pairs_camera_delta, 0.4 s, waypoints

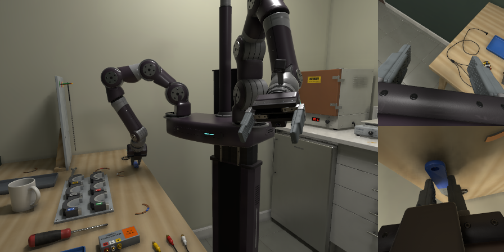R -283 189 1247, -22 69 69, -95 1 -31, 23. L 161 17 484, -44 63 -64, -81 2 58, 94. Base. Camera 423, -2 -98 -17

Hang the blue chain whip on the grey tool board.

R: position x=-29 y=-44 z=+1 rotation rx=-16.2 ry=+11.5 rz=+15.2 grip=-23 | L: position x=+0 y=+0 z=+0 | base forward=+0 left=+0 turn_left=+0.0
